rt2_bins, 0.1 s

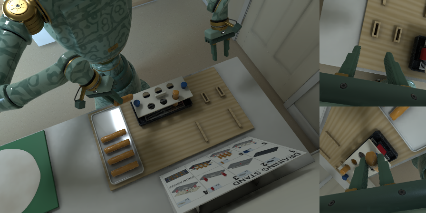R 451 -182 216, 34 27 -90, -69 -57 -44, 18. L 562 277 181, 42 -15 -89, -33 -94 0, 44. Base. Camera 843 -305 912, -34 28 -89, 68 73 -3

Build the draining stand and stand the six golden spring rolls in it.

0 133 139 134 116 119 140 216 128 128 128 128 128 128 152 128 128 128
